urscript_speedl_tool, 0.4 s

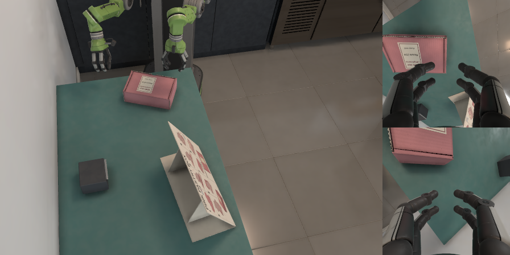R -384 1278 1311, 13 88 -46, -21 -43 -88, 29, tips 18 -23 146, 18 23 147, -18 23 146, -18 -24 146. L -29 1213 1276, -3 99 -14, 98 0 -20, 45, tips 18 31 147, 18 -30 147, -18 -31 147, -18 30 147. Base. Camera 1428, 3 80 60, 100 -4 0

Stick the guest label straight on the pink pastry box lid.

halt
